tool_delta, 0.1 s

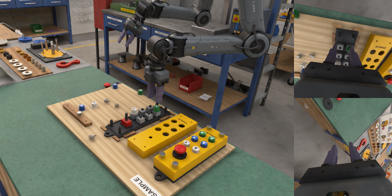R -110 381 1351, -53 84 -10, -80 -53 -26, 38. L 55 473 906, 0 100 -1, 64 -1 -77, 37. Base. Camera 565, 2 47 88, 100 -5 0

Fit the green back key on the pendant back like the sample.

R500500500 L518451498501500505500 B500500500
